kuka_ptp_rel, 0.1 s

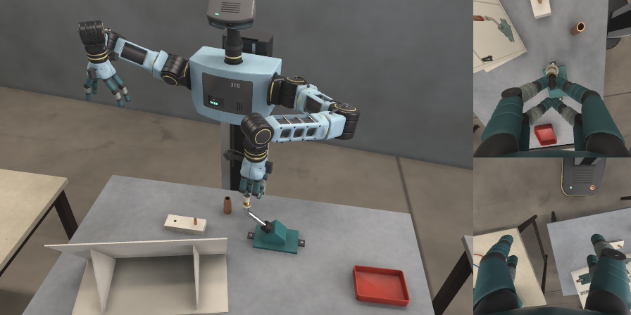R joints 152 70 -116 107 -60 115 129, 363 -333 327, 0 0 -100, 0 100 0, 112, tips 19 -66 131, 19 66 131, -19 66 131, -19 -66 131. L joints 104 49 -87 93 -80 102 -136, 496 233 206, 0 0 -100, -100 3 0, 3, tips 18 9 131, 19 -10 131, -19 -5 130, -19 5 130. Torso joints 670. Base. Camera 1244 455 972, -73 -27 -63, -35 94 1

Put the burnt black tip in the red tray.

L: PTP_REL {A1 0.11, A2 0.31, A3 0.05, A4 1.06, A5 0.14, A6 -0.03, A7 13.53}
L: GRIP(0.4)
